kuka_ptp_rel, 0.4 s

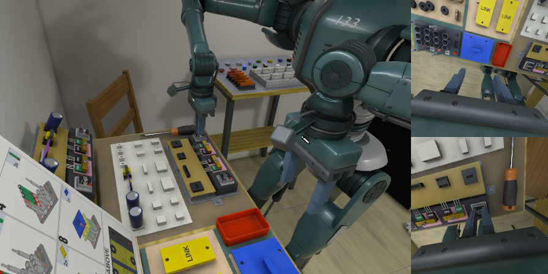R joints 97 44 -121 124 -100 65 -99, 345 -162 67, 0 1 -100, 0 -100 -1, 12. L joints 95 73 -87 132 -83 95 -121, 329 274 216, 0 0 -100, 0 -100 0, 62. Torso joints 428. Base. Camera 609 520 534, -32 -76 -56, -94 35 6

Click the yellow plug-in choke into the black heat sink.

R: PTP_REL {A1 0.56, A2 -0.04, A3 0.44, A4 0.10, A5 0.84, A6 0.47, A7 -0.17}
R: GRIP(13.2)
